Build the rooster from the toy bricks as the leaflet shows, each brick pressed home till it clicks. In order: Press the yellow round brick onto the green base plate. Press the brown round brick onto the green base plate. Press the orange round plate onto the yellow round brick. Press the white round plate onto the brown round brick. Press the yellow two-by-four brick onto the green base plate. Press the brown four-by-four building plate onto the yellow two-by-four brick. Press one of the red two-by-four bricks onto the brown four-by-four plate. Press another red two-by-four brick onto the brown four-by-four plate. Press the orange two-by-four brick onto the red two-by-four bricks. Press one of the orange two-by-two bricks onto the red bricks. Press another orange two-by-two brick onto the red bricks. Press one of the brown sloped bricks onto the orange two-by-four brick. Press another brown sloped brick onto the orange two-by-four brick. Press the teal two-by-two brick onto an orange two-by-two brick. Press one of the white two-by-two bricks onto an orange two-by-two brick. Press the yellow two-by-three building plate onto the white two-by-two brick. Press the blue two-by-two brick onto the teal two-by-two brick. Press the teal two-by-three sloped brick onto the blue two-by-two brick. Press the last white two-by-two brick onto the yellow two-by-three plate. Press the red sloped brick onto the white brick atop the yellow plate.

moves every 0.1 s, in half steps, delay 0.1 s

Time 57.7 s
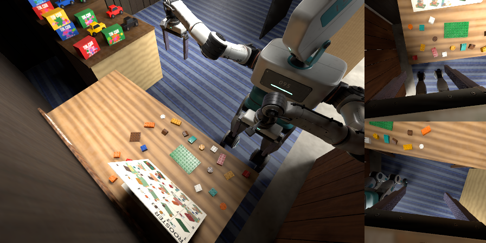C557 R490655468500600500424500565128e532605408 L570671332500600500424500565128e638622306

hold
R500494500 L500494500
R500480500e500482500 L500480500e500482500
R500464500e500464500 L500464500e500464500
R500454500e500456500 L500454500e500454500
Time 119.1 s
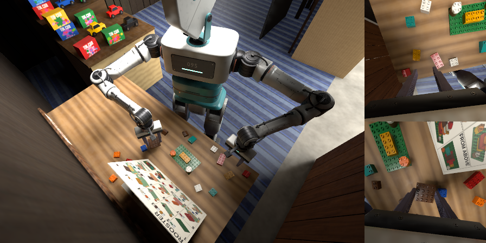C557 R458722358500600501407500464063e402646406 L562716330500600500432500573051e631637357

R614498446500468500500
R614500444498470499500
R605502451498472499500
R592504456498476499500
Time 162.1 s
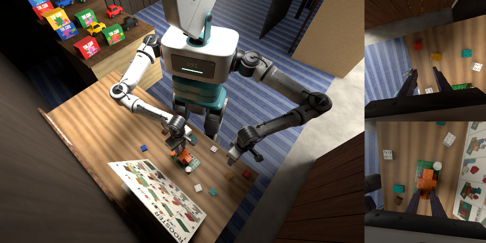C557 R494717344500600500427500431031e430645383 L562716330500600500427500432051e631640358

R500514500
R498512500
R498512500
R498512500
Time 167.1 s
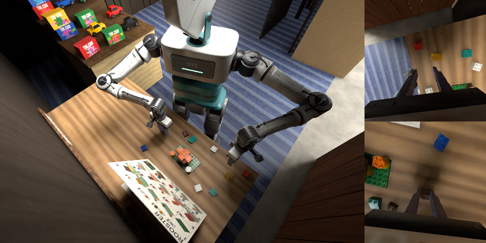C557 R468732381500600500423500563031e400657414 L562716330500600500427500432051e631640358

R523432461500504500500e519468454
R541426434500506500500
R554436412502508500500
R560456402500508500500
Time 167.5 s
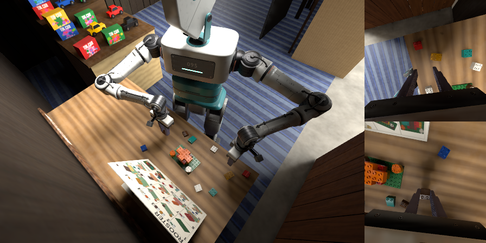C557 R473718373500600500424500565031e405651405 L562716330500600500427500432051e631640358

R562474395498508500500
R564488395498508500500
R561498400498508499500
R553502410498506499500e574490458
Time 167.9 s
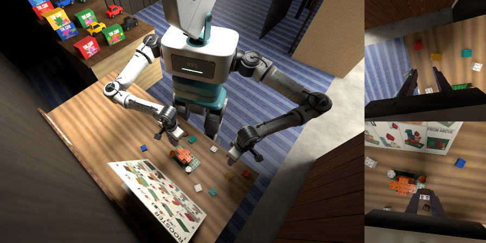C557 R486711351500600501429499570031e422649388 L562716330500600500427500432051e631640358

R537504435496504501500e557488471
R523504459496502501500
R509504479
hold
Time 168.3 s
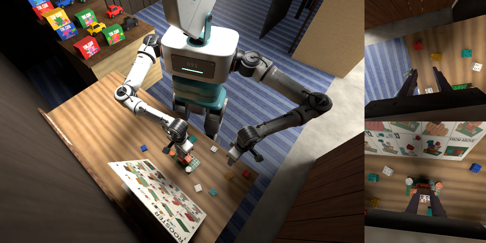C557 R495711336500600501431499572031e436647381 L562716330500600500427500432051e631640358

hold
hold
hold
hold
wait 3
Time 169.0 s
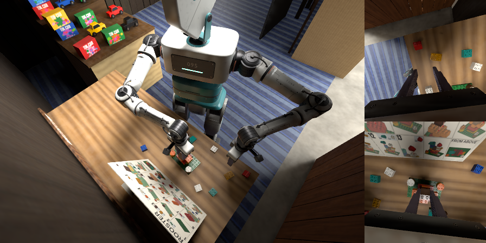C557 R496712336500600500431500572031e436647381 L562716330500600500427500432051e631640358

hold
R499502502
R499508502
R498512500
R498516500
R498518500
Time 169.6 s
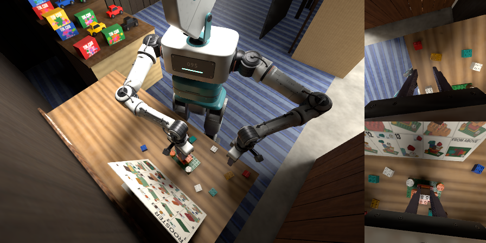C557 R495713336500600500431500572031e436647381 L562716330500600500427500432051e631640358

R496524501
R496528501
R496530501
hold
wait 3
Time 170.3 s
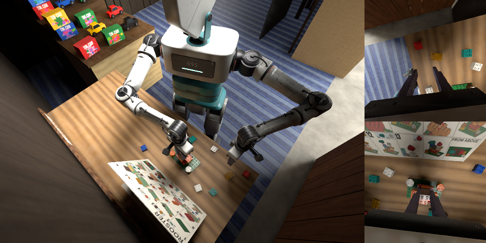C557 R495713336500600499431501572031e435648382 L562716330500600500427500432051e631640358

hold
R498516500
R500502500
R500496500
R500490500
R500490500
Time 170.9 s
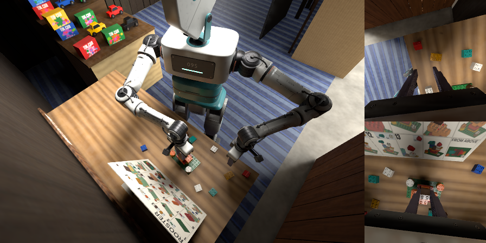C557 R495713336500600500431500572031e436648382 L562716330500600500427500432051e631640358

R500494500
hold
hold
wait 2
R500500500
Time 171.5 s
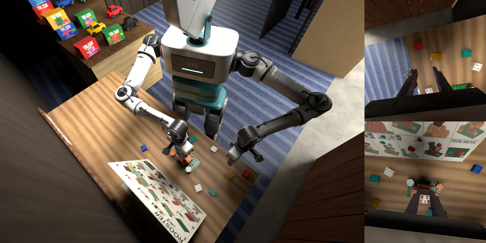C557 R495712336500600500431500572031e436647381 L562716330500600500427500432051e631640358

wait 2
R502502500
hold
R502508500
R500514500
R498518500
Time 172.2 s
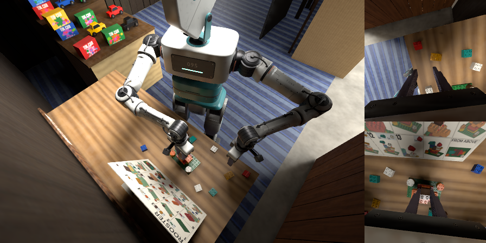C557 R495713336500600500431500572031e436647381 L562716330500600500427500432051e631640358

R498518500
R496524501
R496528501
R496530501
hold
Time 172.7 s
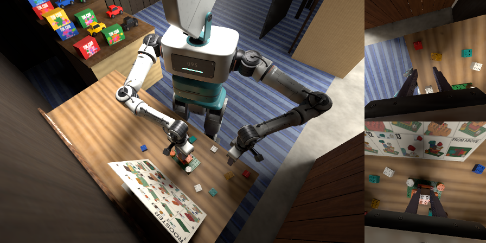C557 R495713336500600499431500572031e436648382 L562716330500600500427500432051e631640358

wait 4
R498516500
R500502500
R500496500
R500490500
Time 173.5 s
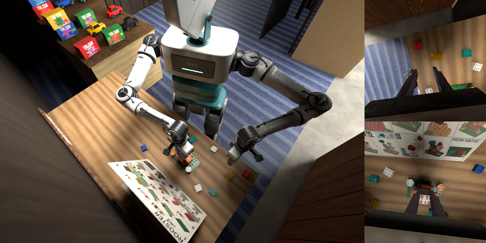C557 R495713336500600500431500572031e436648382 L562716330500600500427500432051e631640358

R500488500
hold
hold
R500500500
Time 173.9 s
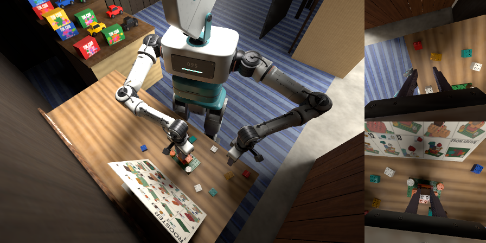C557 R495712336500600500431500572031e436648381 L562716330500600500427500432051e631640358

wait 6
R500504498
R500508498
R500514500
R498516500
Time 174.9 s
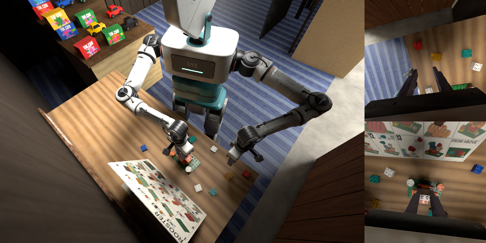C557 R495712335500600500431500572031e436648381 L562716330500600500427500432051e631640358

R496518501e498502500
R496522501
R494524501
R494522501
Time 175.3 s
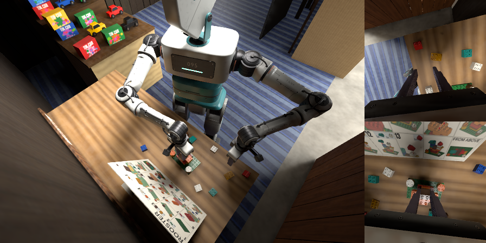C557 R495714336500600500431500572031e436648382 L562716330500600500427500432051e631640358

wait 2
R496512501
R500502500500502500521
R500500500
hold
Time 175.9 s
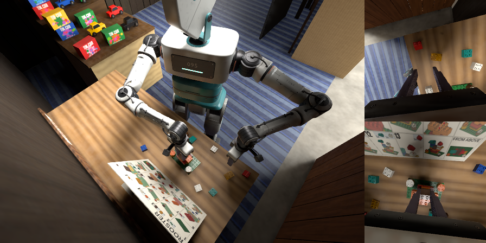C557 R495714336500600500431500573031e436648382 L562716330500600500427500432051e631640358

hold
hold
hold
R500496500 L497502503500504500492
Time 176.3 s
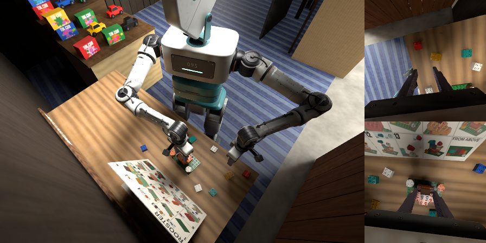C557 R495714336500600500432500573052e436648382 L562716330500600500427500432051e631640358

R500476500 L481502515500516500500
R494458501 L462504530500534500500e476504479
R470462512 L440506548500554500500e461506467
R441476521 L423508561500566500500e448512458
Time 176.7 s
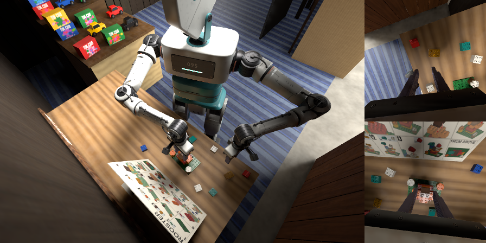C557 R495711336500600499432501573052e435646381 L559716332500600500421500438043e629641356

R411498531 L416508567500572500500e434516453
R390514538 L416508569500574500500
R381522543 L418508568500574500500
R381522543e412502576 L418510568500572500500
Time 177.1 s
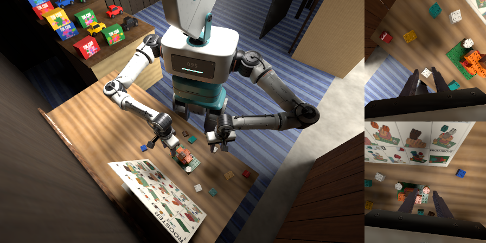C557 R477708342500600499432501573052e419646390 L540718347500600500400500491043e615644346

R381524543502500501500 L416510567500572500500
R382522540 L418510566502574500500
R390520538 L418508566502574501500
R404518535 L418508566500572502500e389506487
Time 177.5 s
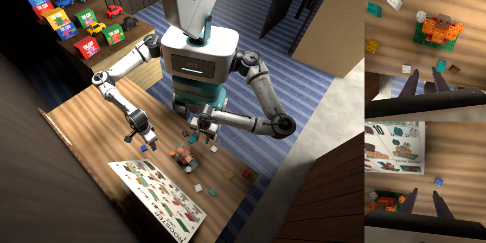C557 R451713351500600500432500573052e401647408 L522720362501600500411501546043e593649338

R430512526 L423508563500566502500
R456508515 L431506555500560502500
R481504507 L451506541500544500500
R494502501 L469504524500526500500
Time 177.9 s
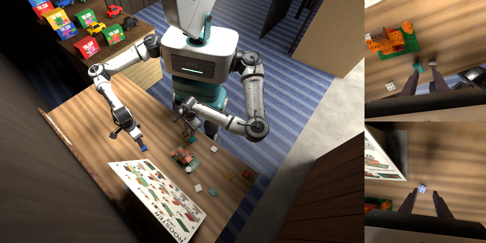C557 R434716357500600500432500573052e393647420 L505722376500600500446500584043e569650337

L486502512500512502500
hold
hold
hold
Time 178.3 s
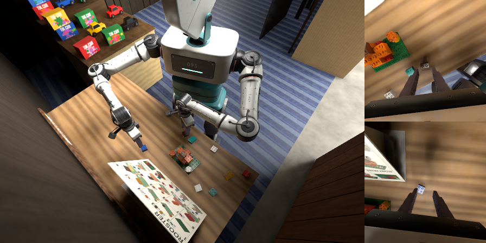C557 R434716357500600500432500573052e393647420 L501722379500600500457500590043e564651338

hold
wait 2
L500522498500496500500
L500542498500494500500
L500540498
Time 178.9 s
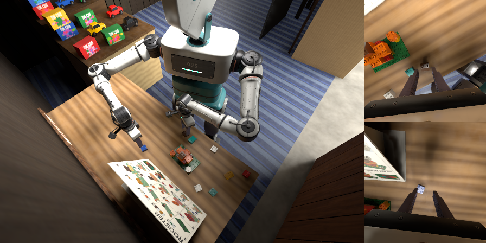C557 R434716357500600500432500573052e393647420 L501724379500600500455500589043e564652338

L498528500500498500500
L498518500
L500512500500500500460
L500506500500500500460
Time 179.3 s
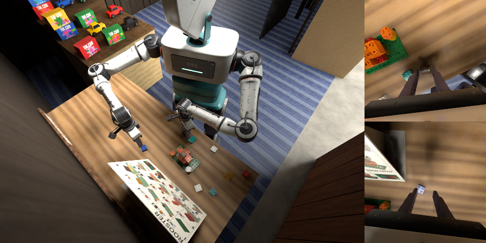C557 R434716357500600500432500573052e393647420 L501731379500600500453500588043e564655339

L500502500500500500460
hold
hold
L500500500500500500490
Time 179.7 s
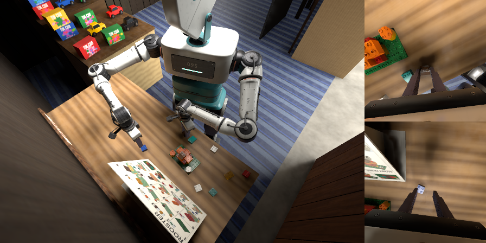C557 R434716357500600500432500573052e393647420 L501732379500600500454500589033e564656339

L500496500500500500490
L500474498500500500490
L500446492500498500500
L502422467500490500500e514448484
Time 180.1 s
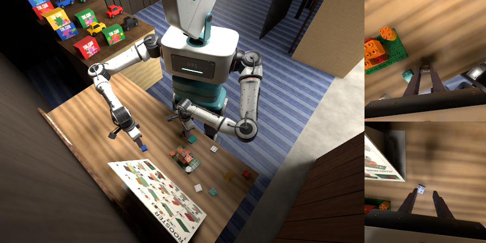C557 R434716357500600500432500573052e393647420 L501730379500600500454500589030e564655339

L503412437500482500500e530440482
L504418412502478500500
L504434396502478500500
L505460389500478498500
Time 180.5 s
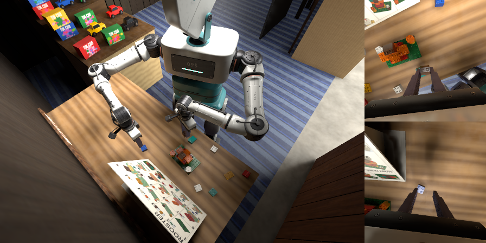C557 R434716357500600500432500573052e393646420 L501712366500600500444500583030e570644336

L504484396498480499500
L503498423498486500500
L502504452498492500500
L501504479
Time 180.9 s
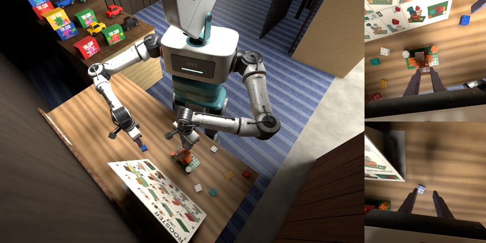C557 R434716357500600500432500573052e393646420 L502707345500600501433499574030e577640335

hold
L500500500
hold
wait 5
L500512500
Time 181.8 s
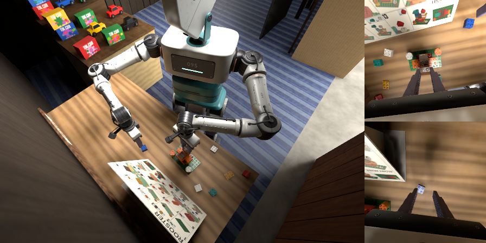C557 R434716357500600500432500573052e393646420 L503707342500600500432500573030e577640335

L500522502
L500524500
L498520499
L498516499
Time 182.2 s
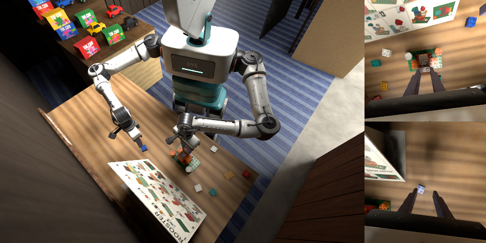C557 R434716357500600500432500573052e393646420 L503711342500600500432500573030e577642335

L500514498
L502516500
L502516500
L502520501
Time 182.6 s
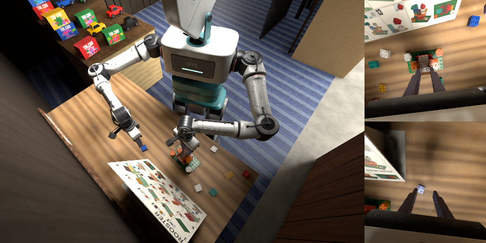C557 R434716357500600500432500573052e393646420 L502714342500600500432500573030e577644335

L502524501
hold
hold
L502510500
L500502500502500500521
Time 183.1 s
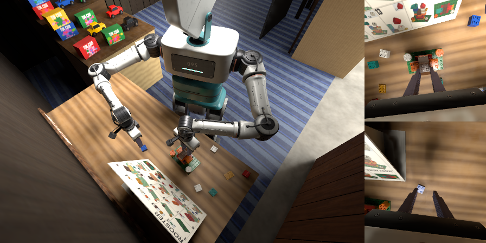C557 R434716357500600500432500573052e393646420 L502714342500600500432500573030e577644335

L500500500
hold
hold
L500496500
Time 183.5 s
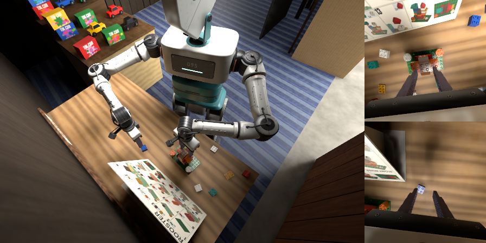C557 R434716357500600500432500573052e393646420 L502715342500600500432500573051e577644335

R500500500 L500476500e497478497
L503456497500498500500e501468496
L513456480500482500500e518476497
L526468458500464500500
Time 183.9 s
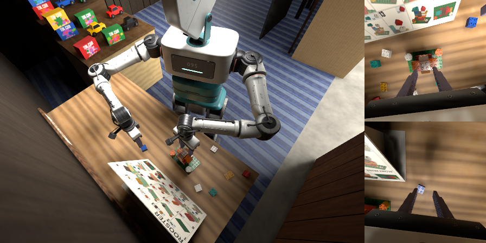C557 R434716357500600500432500573052e393647420 L502711342500600500431500573051e577641335

L541486436500446500500
L549502426500434500500
L552516421500430500500
L552526421500430498500
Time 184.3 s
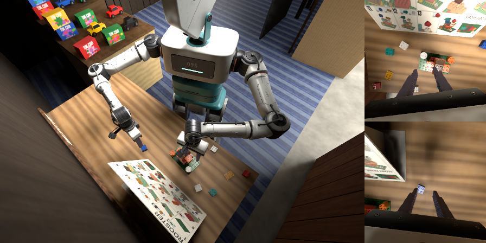C557 R434716357500600500432500573052e393646420 L511706329500600500409500542051e586639335

L551532423500428498500
L549536426498428500500
L549538426498430500500e520510505
L549540426500430500500e514510505
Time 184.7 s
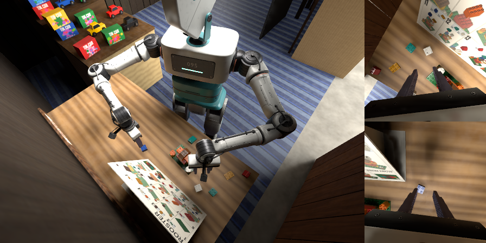C557 R434716357500600500432500573052e393646420 L522712313500600500401500488051e593643337

L544538431500436500500e507514504
L539534441498444500500e505510503
L528522458498458499500e500508502
L516514473498474499500e498506500
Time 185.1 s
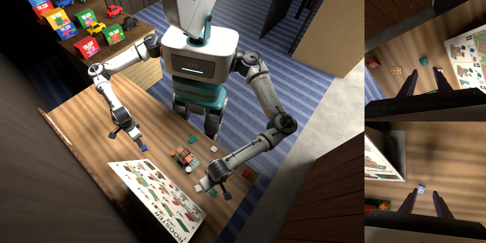C557 R434716357500600500432500573052e393646420 L532721298500600501418500442051e595645338

L505506488498490500500
hold
L500500500
hold
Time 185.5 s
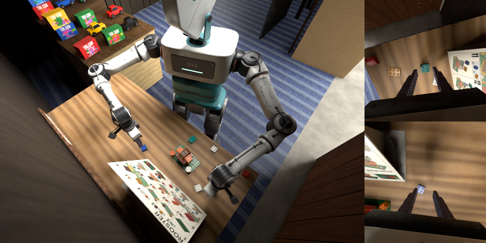C557 R434716357500600500432500573052e393647420 L534722294500600500426500433051e594646338

hold
hold
hold
L502522500
L502542500500502500500
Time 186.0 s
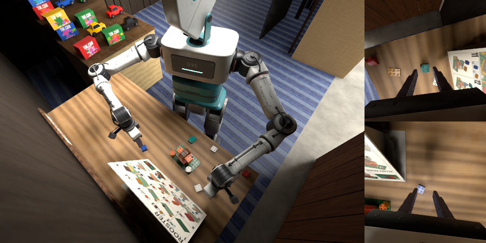C557 R434716357500600500432500573052e393647420 L534723294500600500425500433051e595646338

L502542500
L500528500
L500518500
L500512502500500500460
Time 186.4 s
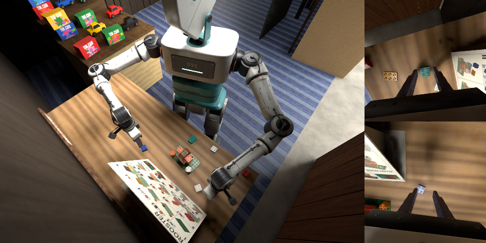C557 R434716357500600500432500573052e393647420 L534731294500600500425500434051e594649338

L500506500500500500460
L500500500500500500460
hold
L500500500500500500461
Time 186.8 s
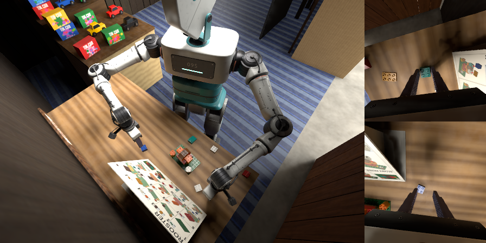C557 R434716357500600500432500573052e393647420 L535732294500600500425500434031e593650339

hold
L498496500
L497474505
L489450513
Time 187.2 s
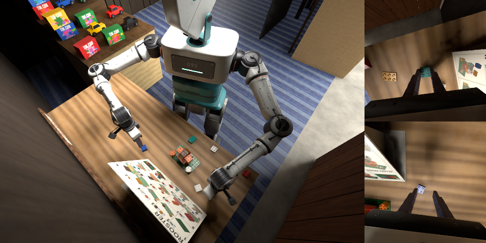C557 R434716357500600500432500573052e393647420 L534731294500600500425500434030e593650339

L470434537
L450428562e494470493
L437432578502498500500e481470490
L433444585
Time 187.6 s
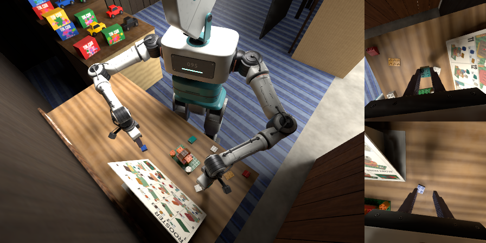C557 R434716357500600500432500573052e393646420 L526716304500600499425499434030e594645338

L428456591502498500500
L427466593
L423478596500498500500
L423488594e437500495
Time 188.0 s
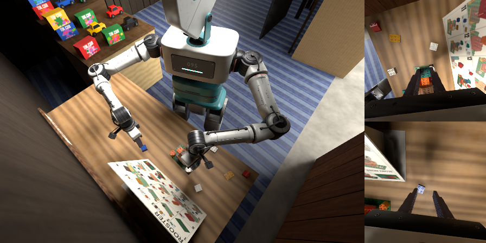C557 R434716357500600500432500573052e393646420 L510707324500600500426500433030e586642336

L430496588e434502498
L439502577502498501500e438502501
L457504556
L473502534
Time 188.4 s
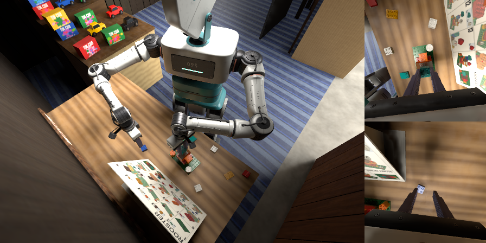C557 R434716357500600500432500573052e393646420 L496707342500600500427500432030e572642335

L487502516500500500500
hold
hold
hold
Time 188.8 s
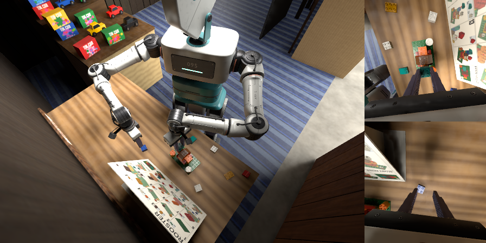C557 R434716357500600500432500573052e393646420 L493707345500600500427500432030e568643336

hold
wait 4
L500510500
L500522500
L502524500
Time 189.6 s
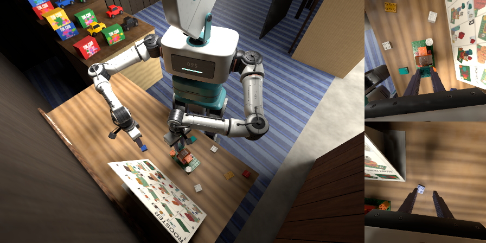C557 R434716357500600500432500573052e393646420 L493708345500600500427500432030e568643336

L501520498
L501516498
L502514500
L502516500
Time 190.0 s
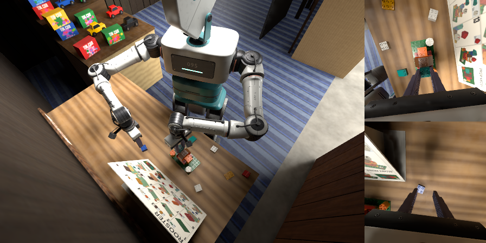C557 R434716357500600500432500573052e393646420 L494712345500600500427500432030e568645336

L502516500
L502518500
L504522499
hold
